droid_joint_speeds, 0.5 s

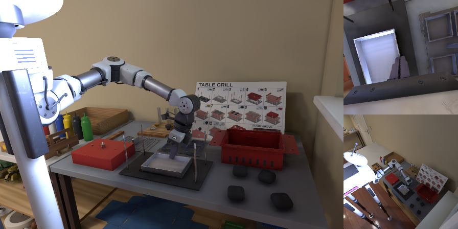R joints -5 103 109 108 79 88 -10, 568 -265 33, -1 35 -94, 100 1 0, 2. Torso joints 622. Base. Camera -128 -604 423, 87 41 -28, 41 -91 -6

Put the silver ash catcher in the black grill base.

[0.01, 0.00, 0.01, 0.00, 0.00, 0.00, 0.00, 0.85, 0.000, 0.000, 0.000, 0.000]
